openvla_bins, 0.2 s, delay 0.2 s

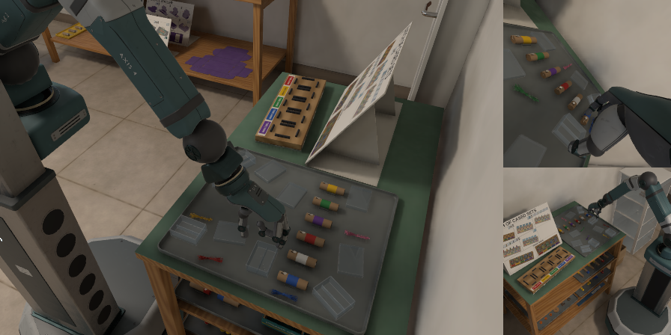R 21 141 763, -5 80 59, 94 24 -26, 38, tips 15 10 125, 16 83 126, 6 44 74. Base. Camera 694, 0 -73 -68

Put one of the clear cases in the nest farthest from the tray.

129 129 128 128 128 129 102 128 128 128 128 128 128 128 128 128 128 128 128
